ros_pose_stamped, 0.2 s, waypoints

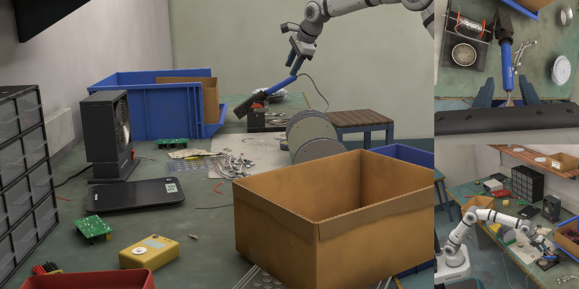R 675 -376 962, 47 -28 -84, 48 -72 51, 42. Camera 250 1390 1201, 36 -89 -27, -93 -36 -5
pose: {position: {x: 0.6748, y: -0.3759, z: 0.9618}, orientation: {x: 0.908, y: 0.309, z: 0.186, w: 0.215}}
gripper: {position: 0.0416}

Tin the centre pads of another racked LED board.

idle: true
